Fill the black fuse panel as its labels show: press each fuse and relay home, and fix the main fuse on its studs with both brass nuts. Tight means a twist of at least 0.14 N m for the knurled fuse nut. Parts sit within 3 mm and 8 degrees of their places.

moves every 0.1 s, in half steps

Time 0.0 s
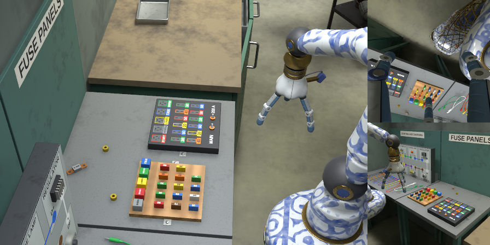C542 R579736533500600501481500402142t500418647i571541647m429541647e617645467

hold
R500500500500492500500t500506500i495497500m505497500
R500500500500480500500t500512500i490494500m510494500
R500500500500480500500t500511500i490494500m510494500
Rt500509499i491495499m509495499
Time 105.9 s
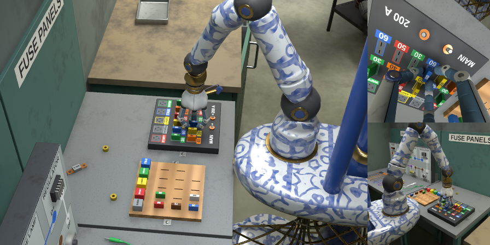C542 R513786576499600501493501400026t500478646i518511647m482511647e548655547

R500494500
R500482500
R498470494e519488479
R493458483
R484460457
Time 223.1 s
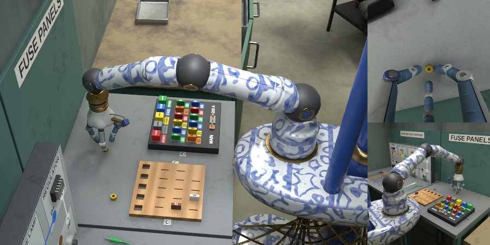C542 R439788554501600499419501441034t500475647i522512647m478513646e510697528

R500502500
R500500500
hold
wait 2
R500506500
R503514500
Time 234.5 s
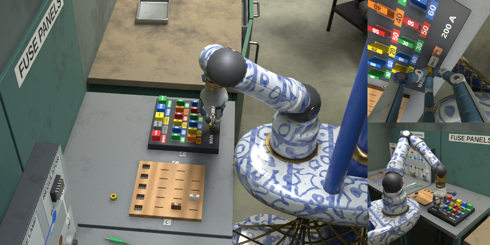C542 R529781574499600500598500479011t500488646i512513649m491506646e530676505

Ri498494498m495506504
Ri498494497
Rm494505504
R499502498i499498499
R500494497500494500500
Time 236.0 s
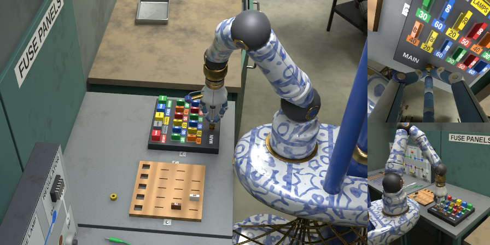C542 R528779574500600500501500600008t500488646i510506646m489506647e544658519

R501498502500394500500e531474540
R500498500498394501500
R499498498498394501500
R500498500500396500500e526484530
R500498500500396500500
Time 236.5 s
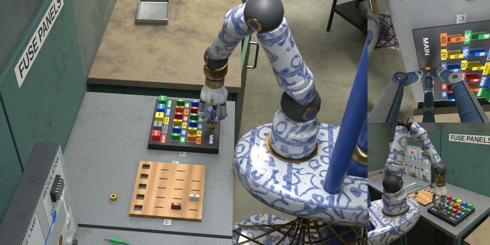C542 R528779574500600500418500557007t500488646i510506646m489506647e552652529

R500500500500394500500
R501500502498394501500
R500498500498394501500e516492523
R500498500500396500500
R500498500500396500500
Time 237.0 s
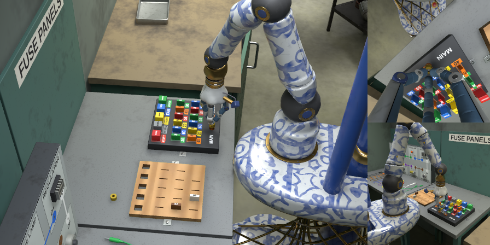C542 R528778574500600500407500464007t500488646i510506646m489506647e557650537

R500498500500394500500
R500498500500396500500
R500500500500394500500
R500500500498394501500
R500498500498396501500
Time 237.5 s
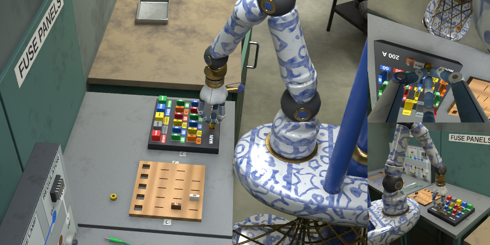C542 R528778574500600500478500403007t500488646i510506646m489506647e561648542

R500498500500396500500
R500498500500394500500e506500505
R500498500500402500500
R500500500500436500500
hold
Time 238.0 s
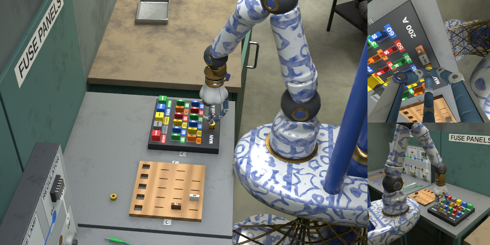C542 R528778574500600500552500414007t500488646i510506646m489506647e563648544

hold
hold
R501510502
R501518502
R500520500
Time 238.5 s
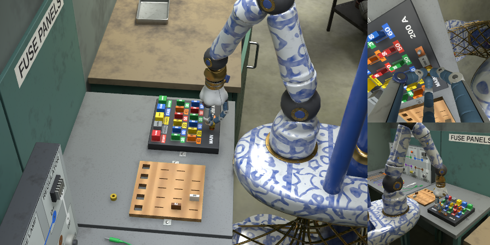C542 R528780574500600500551500414007t500488646i510505646m489506647e561649545

R499514498500506500500
R499510498501544502500i501501501m501500500
R497510500501586502500
R498508501500608500500i500503502
R498508501500614500500
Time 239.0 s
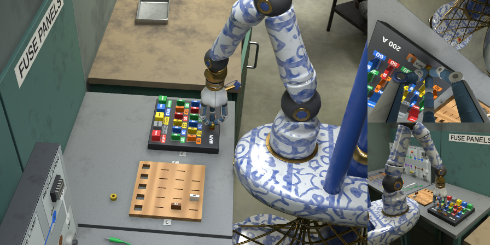C542 R529781574500600500492500400007t500488646i510504645m490507647e559649543

R498508501500612500500i500504503
R498510501500612500500m500499500
R498510501502614499500
R498510501502614499500i501505503
R498510501502614499500m501499500
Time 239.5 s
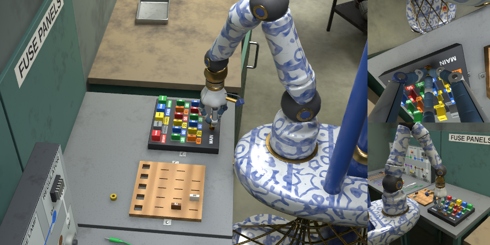C542 R529781574500600500411499454007t500488646i510504645m489506647e556650539

R498510501502612499500i501506504m501499500
R498510501502612499500e470512472
R500510503502612499500e466516470
R500510503502614499500i502507504e465518468
R501510502502614499500m502499499e465520468
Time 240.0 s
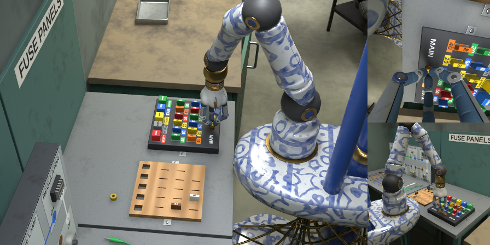C542 R528781574499600500415500552006t500488646i509504646m489506647e551652532

R501510502502612499500i503508504e464522467
R501512502502614499500e462526463
R503512500500612497500i504509504e461528462
R503512500500612497500e459532460
R503512500500612497500m503500499e459536460
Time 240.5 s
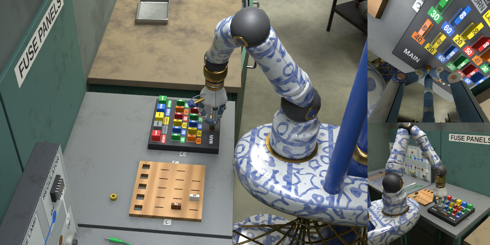C542 R528781574499600500500500600006t500488646i509504646m489505647e544658522

R503510500499614498500i504510504e459538460
R503510500499612498500i505510504e459540460
R502512499500612497500i505510504e461542462
R502510499500612497500e463544465
R502510499500612500500i506511505e464544467
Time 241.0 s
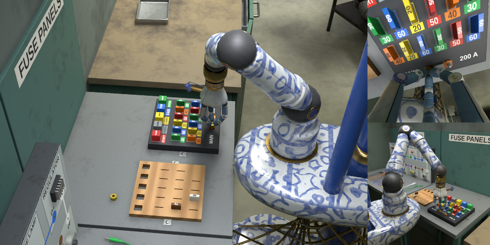C542 R528781574500600500585500552006t500488646i509505646m490506647e536667511

R502510499500612500500e466546470
R502510499499614498500m503499498e467546474
R502510499499614498500e469546478
R500510497500604500500i507511505e475542479
R500510497500568500500m503498498
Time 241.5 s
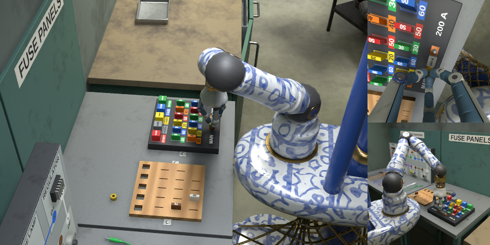C542 R528781574500600501592501460007t500488646i509506646m490507647e529678503

Ri508511506
hold
Rm503498499
R500508497
R500500497i509511506
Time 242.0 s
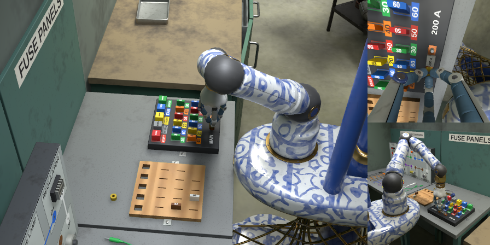C542 R528781574500600501590500455007t500488646i509506646m490506647e528679502

R500494497498494501500m503498499
R500494500498456501500i505503502m501499499
R500494500498414501500i496493497m498501500
R500496500500394500500i494491496m498501501e526458526
R500498500500390500500i495493496m498501501
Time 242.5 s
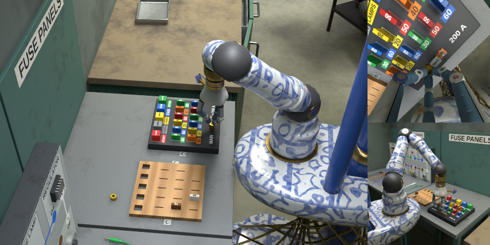C542 R528780574500600500599500516009t500488646i512508648m491506646e533672506

R500500500500388500500
R501498502500390500500e529462534
R500498500500390500500
R500498500500390500500
R500498500498388501500
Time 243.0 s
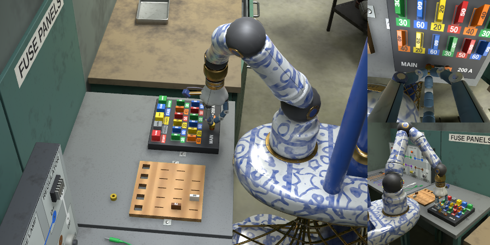C542 R529779574500600500538500593007t500488646i510506646m490506646e541661516

R500500500498390501500e532470541
R500500500500388500500
R500498500500390500500
R500498500500392500500
R500498500500392500500
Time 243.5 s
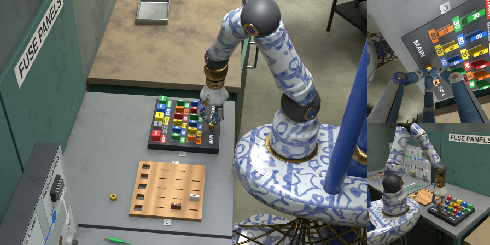C542 R528779574499600500440499580007t500488646i510506646m490506646e550653527

R500498500500388500500e522486534
R500498500500390500500
R500500500500392500500
R500500500500392500500
R500498500499388498500
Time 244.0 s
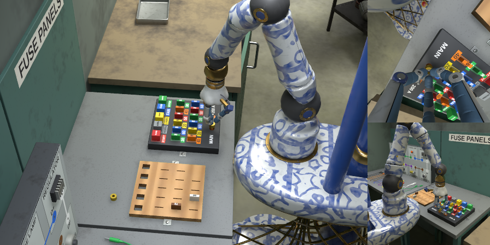C542 R529779574499600500400500492007t500488646i510506646m490506646e556650535

R498498501500390500500
R498500501500390500500e512498516
R500500500500392500500
R500498500500390500500
R501498502498390501500
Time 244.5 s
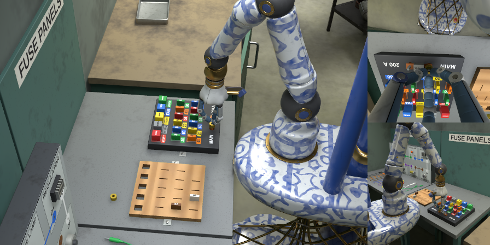C542 R528779574499600500455500411007t500488646i510506646m490506646e560649541

R500498500498390501500
R500498500500390500500
R500498500500390500500
R500500500500398500500
R500500500500436500500
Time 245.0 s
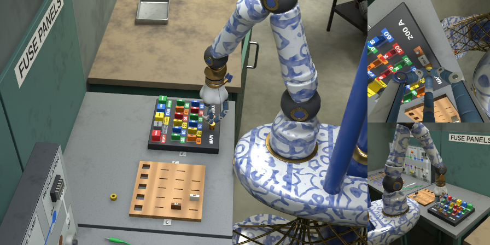C542 R528778574500600500548500412007t500488646i510506646m490506646e563648545

R500500500500476500500
hold
hold
R500508500
R502518499
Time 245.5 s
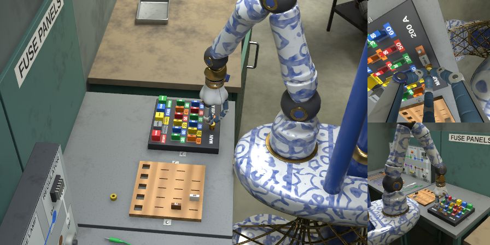C542 R528780574500600500552500414007t500488646i510506646m490506646e563648545

R502520499
R500514500500508500500
R501510502500544500500
R501508502500584500500
R501508502502606499500m498500502
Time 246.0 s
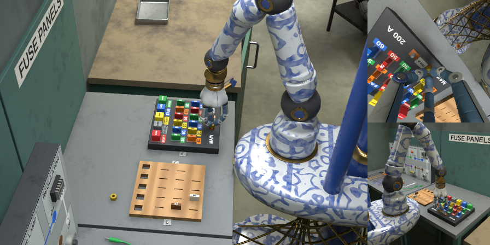C542 R528781574499600500514500401006t500488646i511505646m492506645e560649545

R501508502502612499500
R501508502500612497500m497500503
R501508502499610498500i499501500m496500503
R502508499500610497500i499501501e475508479
R502508499500612497500t500500501m495500504e471510474
